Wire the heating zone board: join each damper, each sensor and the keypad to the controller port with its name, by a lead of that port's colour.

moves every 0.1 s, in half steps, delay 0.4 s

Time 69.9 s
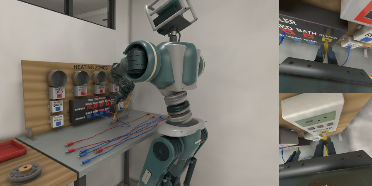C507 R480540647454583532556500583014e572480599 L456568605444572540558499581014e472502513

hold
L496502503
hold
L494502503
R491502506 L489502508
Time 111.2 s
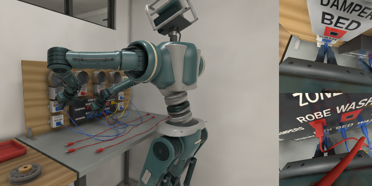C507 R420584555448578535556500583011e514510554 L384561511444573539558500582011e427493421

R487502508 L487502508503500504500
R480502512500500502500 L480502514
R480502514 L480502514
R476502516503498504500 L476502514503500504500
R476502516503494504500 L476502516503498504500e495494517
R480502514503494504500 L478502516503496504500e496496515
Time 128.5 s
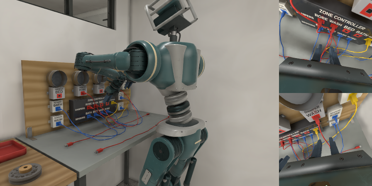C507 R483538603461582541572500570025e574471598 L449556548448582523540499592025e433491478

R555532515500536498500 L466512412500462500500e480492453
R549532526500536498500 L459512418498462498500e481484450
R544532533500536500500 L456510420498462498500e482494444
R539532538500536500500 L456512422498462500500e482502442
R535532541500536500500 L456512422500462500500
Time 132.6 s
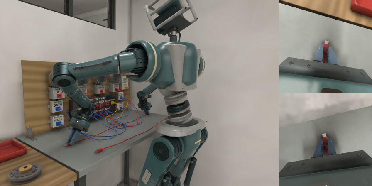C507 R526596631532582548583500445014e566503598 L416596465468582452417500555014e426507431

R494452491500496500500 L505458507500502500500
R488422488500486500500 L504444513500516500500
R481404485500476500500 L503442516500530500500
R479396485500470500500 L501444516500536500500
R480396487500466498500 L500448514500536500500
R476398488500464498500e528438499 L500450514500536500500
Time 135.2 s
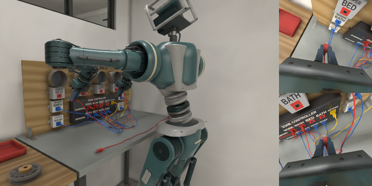C507 R462551570457582539566499575014e543477588 L410542490449582525545500590014e436489402

R451536533 L450502541
R466520526500500500500 L464500529500500502500
R479512518 L479500518
R488504512 L490500510
R495502505 L494500503
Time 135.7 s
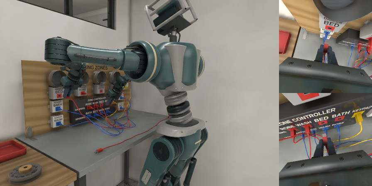C507 R446566575453582532556500583014e535488584 L396541503454582533557499582014e432486409

hold
R500500500
L500498500
hold
hold
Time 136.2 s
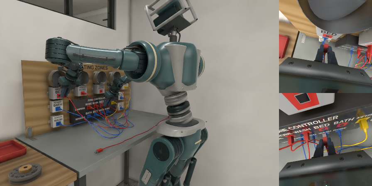C507 R441568578453582532556500583014e532491582 L392541507453582533557500582014e429485415

L500500500
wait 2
R496500503 L496500503
R493500505 L493500505
R491500506 L491500506
R489500506 L491500506
R491500506 L493500505
R493500505 L495500505
R495498505 L494500503
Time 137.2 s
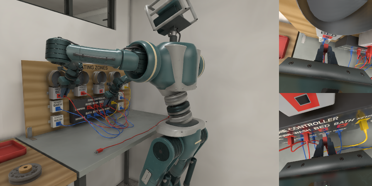C507 R440568579453582532556500583014e531492581 L391541507453582533557500582014e429485415

R493498505 L492500503
R491500506 L491500506
R491502506 L491500508
R493500505 L493500505
hold
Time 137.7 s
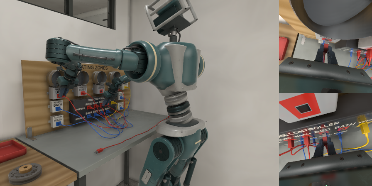C507 R438568580453582532556500583014e530492580 L389541508453582533557500582014e429485417

hold
R487502508503500504500 L487500508
R482502513 L482502511501500504500
R482502513 L480502512
R480502516503500504500 L478502514503500504500
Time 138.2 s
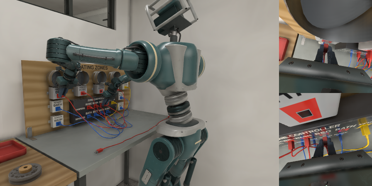C507 R437568581453582532556500583014e529493580 L388541509453582533557500582014e428485418

R478504516503498506500 L478504514
R478504516 L478504514505498503500
R480504516503500504500 L482504511503500504500
R484504511502504502500 L483504509503504504500
hold
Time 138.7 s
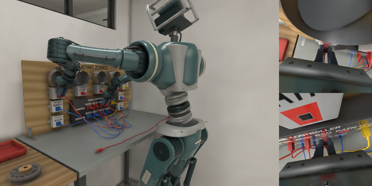C507 R436568581453582533556499583014e528494579 L387541510453582532557500582014e428485420

R484504513501498504500
L484504511503500504500
hold
hold
R491502508502500502500 L489502506500500500500
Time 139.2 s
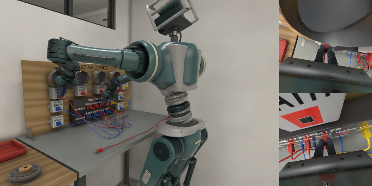C507 R435568582453582534557499582014e528494578 L386541510453582533557500582014e428485420

R496500503500500500500 L494500503
R500500502 L498500500500500500500
R504500499500500498500 L500500498
hold
L500500498498500498500
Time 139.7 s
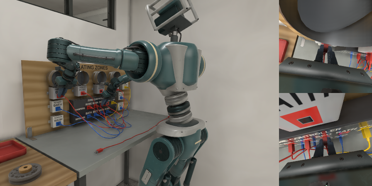C507 R435568582453582533557499582014e528494578 L386541510453582533557500582014e428485420

R504500499500500500500
L500500498500500500500
hold
hold
R504500499500500498511 L502500498500500500511
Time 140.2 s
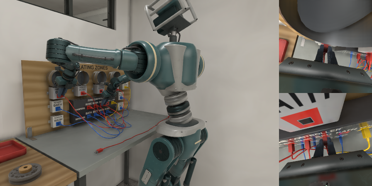C507 R435568582453582533556499583014e528493579 L386541510453582533557500582014e428485420

hold
hold
hold
R502498500 L502498500
R514486489 L513486492
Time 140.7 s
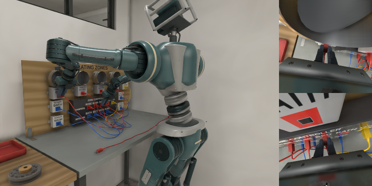C507 R435568582453582532556500583014e529493579 L386541510453582533557500582015e428485419

R533472478 L529474479
R557464468500504502500 L550476461500498500500
R580464460500508500500 L561488445500492500500
R594476459500518498500 L559512441500482502500
R602492466500528498500 L551532444501470504500
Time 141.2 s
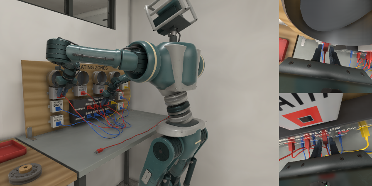C507 R437567581454583532556499583025e530492580 L387540509453582533557500582025e428485418

R605506486500534500500 L548542449501464504500e507506484
R609512507500536500500 L547542455503464504500
R608516524500538500500 L548542461503466504500
R602518535500538498500 L548544461500466502500
R596520540500538498500e545504523 L546548463498464502500
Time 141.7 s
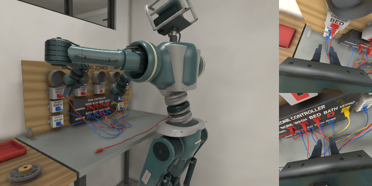C507 R459560571458582538566500575025e539483587 L402540495448581527546500589025e433488406

R595520542500538498500 L546552463499464504500
R592518541500538500500 L547552465501464504500
R592520541500538500500 L547550465501464504500
R590518539500538498500 L545544466499464504500
R590518539500538498500 L546540463499464504500e484524549
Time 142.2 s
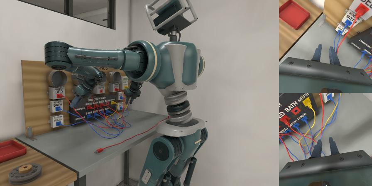C507 R490564578474582551589500545025e554484595 L416553483439579506510500599025e431491410

R590518539502538500500 L546536463499464504500e486522547
R590516539502538500500 L547532465498464502500
R592516537500538498500 L549528465498464502500
R592518537500538498500 L548526463499464504500
R594518538500538500500e587524501 L550522463499464504500
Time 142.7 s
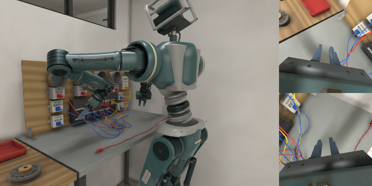C507 R513569588492582556599500513025e567487599 L428565474437576487480500598025e427496421

R596518540500536500500 L553520464498464502500e497518539
R601520541500536500500e595520487 L554518462496466503500e496506547
R599522542500536500500e596522479 L554518460497464505500e501516538
R599528542502534500500 L556528458496464503500e504524532
R590534539502530500500 L552536459498466502500e504524524
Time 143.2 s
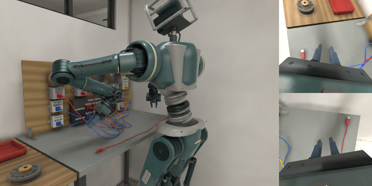C507 R539573598513582556597500477025e587491601 L441573464442574465448500585025e426506431

R565540533500520500500e542514483 L535542466498476502500
R539542524500510500500e523518490 L518544475
R519532513e506512497 L504534485500496498500
R507520505e498506500 L499520492
R500510502e496504501
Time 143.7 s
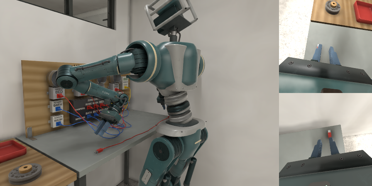C507 R566580609530582549585500447025e611495596 L456580453455571446423500564025e426510441

Re500504500 L500502500
hold
hold
hold
hold
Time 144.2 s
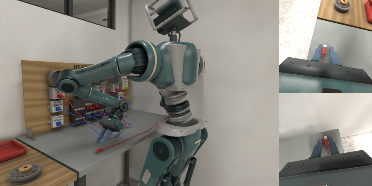C507 R571588613532582548582500443025e613498594 L458587449458571443420500560025e427514440

R500510498 L500510500
R500520498 L500522502
R498528498 L498530502500502500500
R498530498 L498530502
R500526500 L500526500
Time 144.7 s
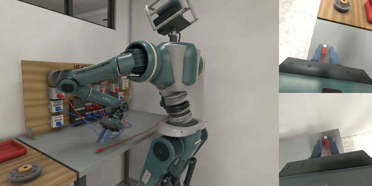C507 R571588613532582548582500443025e613499594 L458588449458571443420500560025e427514440

R500520500 L500520500
R500514500 L500512500
R500506500 L502506500
hold
hold
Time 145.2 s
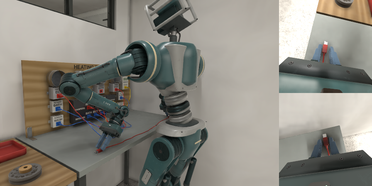C507 R571595612532582548582500443025e610501595 L458595449458571443420500560025e429518442

R500500500500502500475 L498500500500500500475
hold
hold
hold
hold
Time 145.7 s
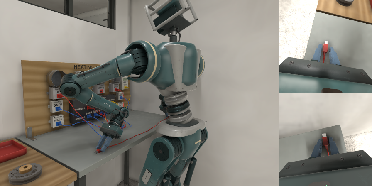C507 R571597612532582548582500443025e609502596 L458596449458571444420500560025e429519443

hold
R497478494 L503482504
R490454490500496500500 L506462509500502500500
R468438481500484500500 L504444522500512500500
R447432473500472498500 L498432537500524500500
R429444468500466498500 L494436548500530500500e491466544
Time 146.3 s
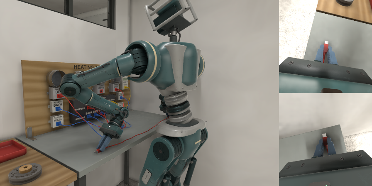C507 R571596612533582547582500443014e609502596 L458596449458571444420500560014e429519443

R419464465500464500500e450490517 L489446553498530500500e493454564
R413478466500462500500 L486456557498530502500e495442576
R415484468500462500500 L484462560500530500500e503446564
R417486468500464500500 L484466560500532500500e502454546
R417486468500464500500 L486468559500532500500e504464536
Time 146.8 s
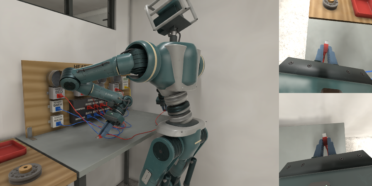C507 R558580605522582553592500462014e609498596 L458580458448571453433500574014e427512448

R419488467500464500500 L486470559500530500500
R422488469498464502500 L484472558500530500500
R423488469498464500500 L486472557500532500500
R423488469500464500500 L488472557502532500500
R423488469500464500500 L486472557502530500500
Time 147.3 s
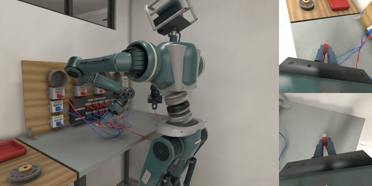C507 R534576597503582558600499496014e591497600 L454570475436571470457500590014e427499463

R421486467500464500500 L486472557500530500500
R421486465500462502500 L488472557500532500500
R421488467500462502500 L488472559500532500500
R421488467500464500500 L488470559500530500500
R415488468500464500500 L488470559500530500500
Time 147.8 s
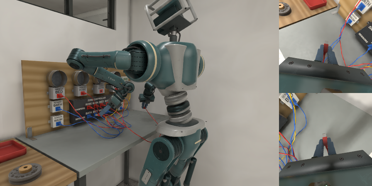C507 R513573588483582555595499531014e576496601 L450562491430571490486500599014e428489468

R411488477500464500500 L488470559502532500500
R409490488498464500500 L488470559502532500500e501478482
R403492501498464500500 L488470561500532500500e499480480
R401494515500466502500 L489470563500530500500
R402498531500474502500 L487466567500530500500
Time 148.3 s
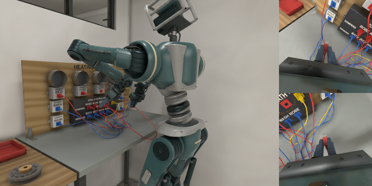C507 R490569579465582546579499562014e563494598 L447554507430571511516500599014e429478468

R408500542500484500500e456496481 L487466567502530500500
R424500540500492500500e458498481 L490470559502526500500
R441500533e464502482 L492476546500522500500
R462502525 L496482533500514500500
R476502516 L498488521500508500500
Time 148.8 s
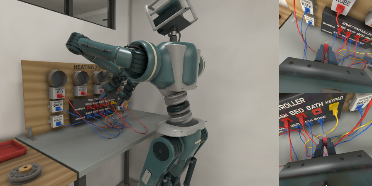C507 R463568583454582533558499582014e551492594 L443545525436571531544500590014e430471463

R487500508 L498494511
R494500503 L499498504500502500500
hold
hold
L500500500
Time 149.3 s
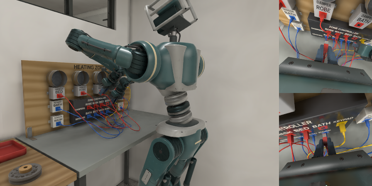C507 R450568591453582533556499583014e542492590 L442539535442570540557500582014e430467461

hold
R500500502
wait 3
R496500503
R493500505
R489500506
R489500506
R491500506500502500500
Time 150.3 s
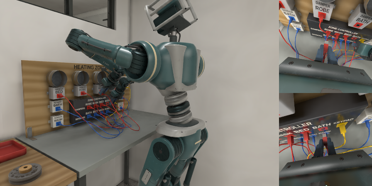C507 R450568591453582533556499583014e542492590 L442539535442570541557500582014e430467461

R493500505
R495500505
R494500503
R491500506
R489500508
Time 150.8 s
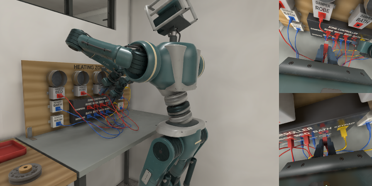C507 R448568593453582533557499582014e541493589 L442539535442570541557500582014e430467461

R493500507500500502500
hold
hold
hold
R491502508
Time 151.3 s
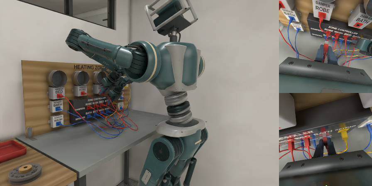C507 R446568594453582533556499583014e539494588 L442539535442570541557500582014e430467461

R484502511502500502500
R484502513
R482502515503500504500
R482504513503498504500
R486504513
R484504513503500504500
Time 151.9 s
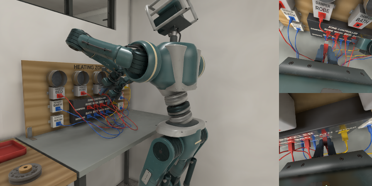C507 R445568594453582533556499583014e539494587 L442539535442570541557500582014e430467461

R484504513503504504500
R484504513503502504500
R484504513503498504500
hold
hold
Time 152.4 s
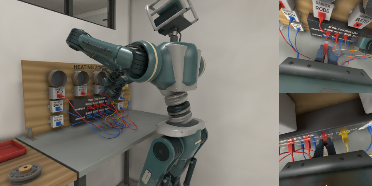C507 R444568595453582533557499582014e538495586 L442539535442570541557500582014e430467461

R491502508500500502500
R498500502500500500500
R502500500
R504500499500498500500
hold
R504500497498500498500
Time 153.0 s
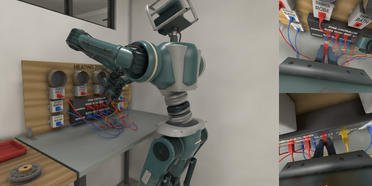C507 R444568595453582533557499582014e538494587 L442539535442570541557500582014e430467461

hold
hold
R504500497500500500530
hold
hold
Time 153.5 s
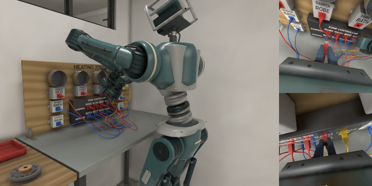C507 R444568595453582532556500583014e538494587 L442539535442571540557500582014e430467461

hold
hold
hold
R502498500
R513486492
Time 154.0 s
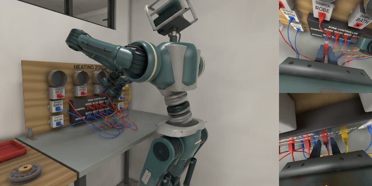C507 R445568594453582532556500583034e539494587 L442539535442570541557500582014e430467461

R527474483
R547468467
R564466458 L501500504
R571472453 L505500519
R575482452 L513502538
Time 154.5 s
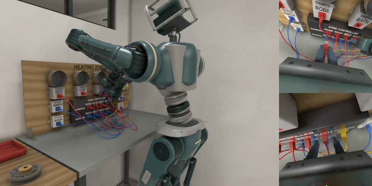C507 R447566593453582532556500583044e540493588 L442539535442571541557500582014e430467461

R580490460500500498500 L521502563
R587494475 L526504581
R589494499 L524504589
R587494523 L516504591
R580494541e586488515 L500502591
